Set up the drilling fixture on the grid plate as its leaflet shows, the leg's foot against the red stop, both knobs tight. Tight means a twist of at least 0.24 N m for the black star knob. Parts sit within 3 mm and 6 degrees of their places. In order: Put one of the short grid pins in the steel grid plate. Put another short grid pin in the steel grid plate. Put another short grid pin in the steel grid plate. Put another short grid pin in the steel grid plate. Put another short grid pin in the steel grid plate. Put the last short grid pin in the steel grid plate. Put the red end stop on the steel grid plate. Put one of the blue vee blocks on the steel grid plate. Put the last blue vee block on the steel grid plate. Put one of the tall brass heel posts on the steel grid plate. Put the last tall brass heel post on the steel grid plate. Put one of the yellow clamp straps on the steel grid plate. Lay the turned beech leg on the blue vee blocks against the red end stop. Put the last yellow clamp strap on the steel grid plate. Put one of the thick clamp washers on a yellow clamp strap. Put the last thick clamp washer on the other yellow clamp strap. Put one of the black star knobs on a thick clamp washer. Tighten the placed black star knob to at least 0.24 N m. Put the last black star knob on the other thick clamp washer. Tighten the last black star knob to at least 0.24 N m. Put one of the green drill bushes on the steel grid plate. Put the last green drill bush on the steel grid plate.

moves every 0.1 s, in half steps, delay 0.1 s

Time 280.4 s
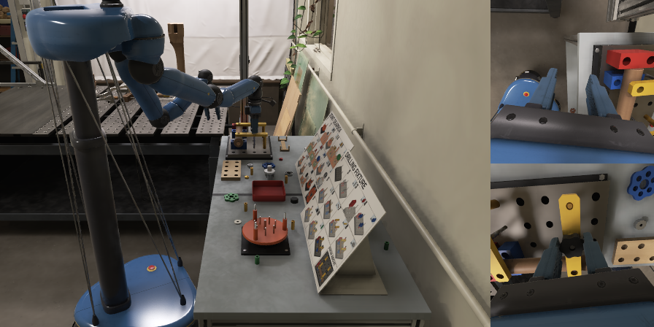C526 R507674717500600500510500401035e461613652 L455674765514598514597489479046e395653709

R500498500500526500500
R500498500500572498500
R500500500500602498500
R500500500500612500500
R500500500500614500500
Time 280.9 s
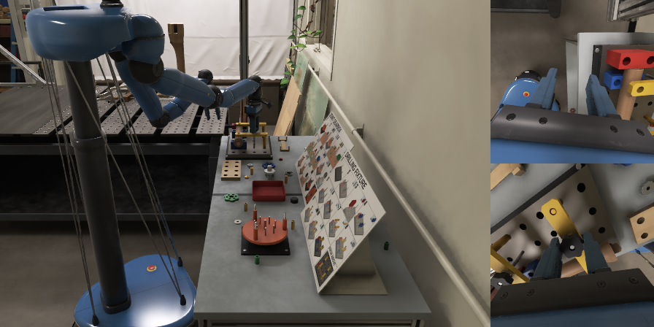C526 R507674717500600500444500417035e461613652 L455674765514598514597489479046e395653709

R500500500500612500500
R500500500500612500500
R500500500500614500500
R500500500500612500500
R500500500500612500500
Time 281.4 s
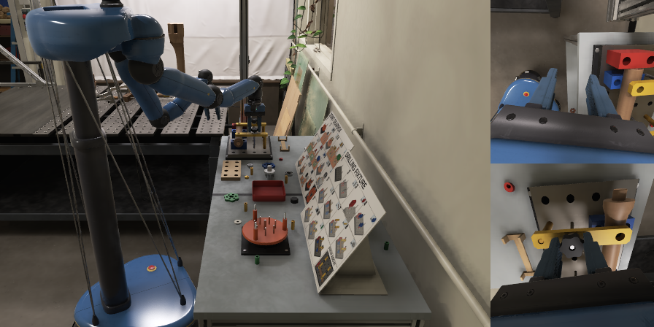C526 R507674717500600500401500511035e461613652 L455674765514598514597489479046e395653709

R500500500500612500500
R500500500500614500500
R500500500500614500500
R500500500500612500500
R500500500500612500500
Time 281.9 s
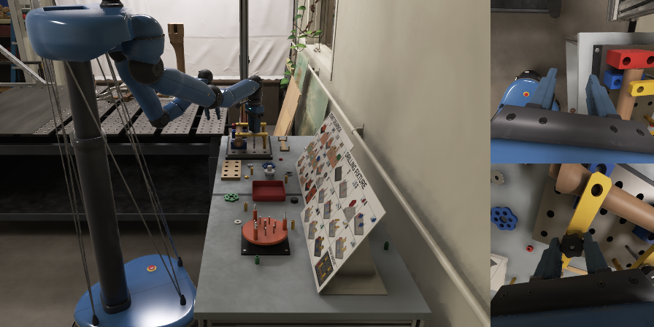C526 R507674717500600500464500593035e461613652 L455674765514598514597489479046e395653709

R500500500500612500500
R500500500500614500500
R500500500500614500500
R500500500500612500500
R500500500500612500500
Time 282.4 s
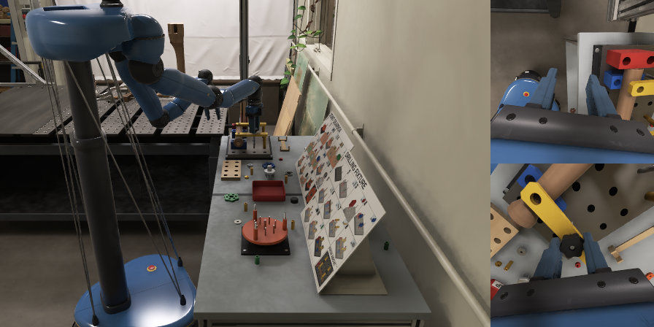C526 R507674717500600500566500575035e461614652 L455674765514598514597489479046e395653709

R500500500500612500500
R500500500500614500500
R500500500500614500500
R500500500500612500500
R500500500500586500500
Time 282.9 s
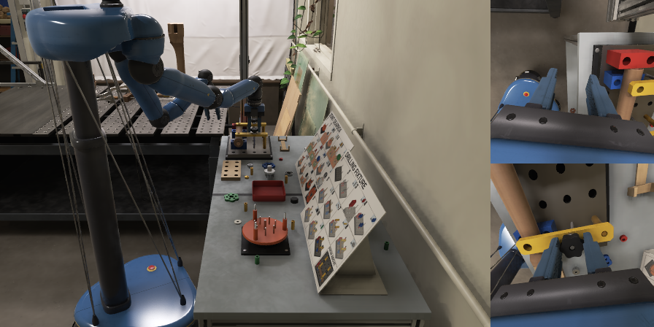C526 R507674717500600500597500476035e460614652 L455674765514598514597489479046e395653709

R500500500500540500500
hold
hold
R500500500500500500511
hold
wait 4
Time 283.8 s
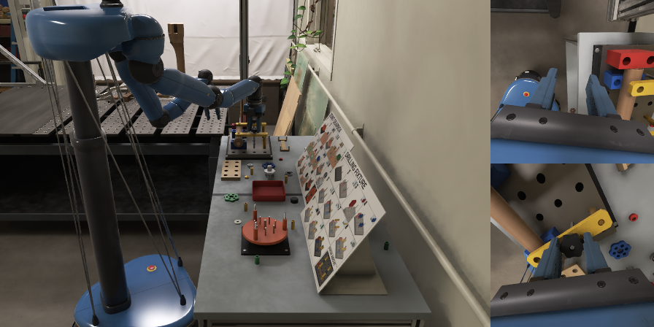C526 R507674717500600500591500459039e460614652 L455674765514598514597489479046e395653709

hold
hold
R498498500500492500500
R498498500500452500500
R500500500500410500500
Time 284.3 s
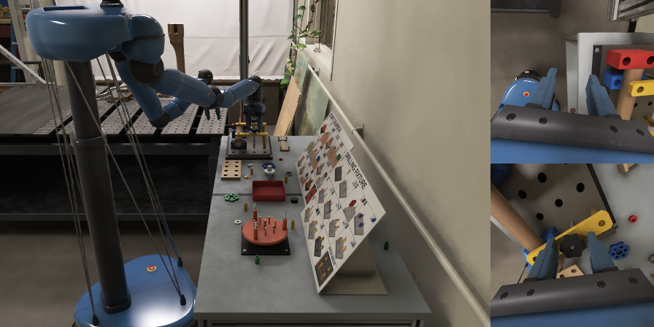C526 R507674717500600500597500475046e460614652 L455674765514598514597489479046e395653709

R500500500500390500500
R500498498500388500500
R500500498500388500500
R500500500500388500500
R498498500500388500500
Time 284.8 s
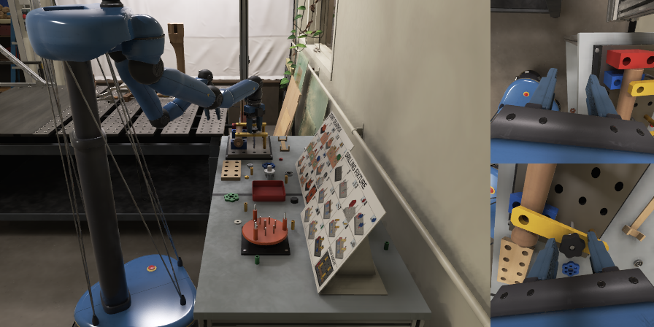C526 R507674717500600500568500573046e460614652 L455674765514598514597489479046e395653709

R498498500500386500500
R500500500498386500500
R500500500498388500500
R500498500500388500500
R500500500500388502500
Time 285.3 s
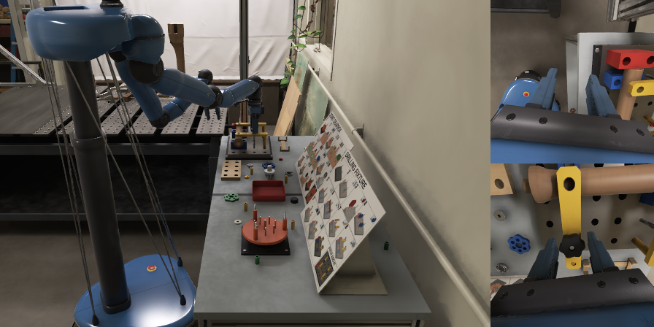C526 R507674717500600500466500594046e460614652 L455674765514598514597489479046e395653709

R500500500500388502500
R498498498500388500500
R498498498500388500500
R500500500500388500500
R500500500500386500500
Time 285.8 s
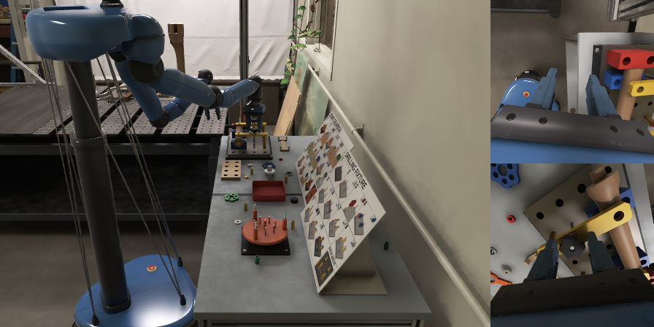C526 R507674717500600500401500514046e461613652 L455674765514598514597489479046e395653709

R500500500500386500500
R500500500500388500500
R500498500500388500500
R498498500500388500500
R498498500500388500500
